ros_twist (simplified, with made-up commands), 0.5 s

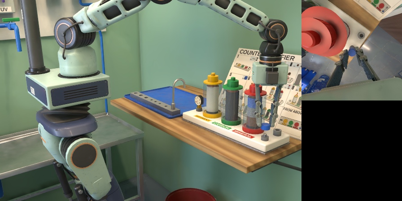R 457 -479 103, -1 0 -100, 74 -67 0, 26. Base. Camera -385 -1095 479, 52 80 -29, 83 -56 -3

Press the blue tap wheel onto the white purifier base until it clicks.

twist: {linear: {x: 0.000, y: 0.000, z: -0.056}, angular: {x: 0.00, y: 0.00, z: 0.00}}
gripper: {position: 0.001}
cmd_vel: {linear: {x: 0.000, y: 0.000}, angular: {z: 0.000}}
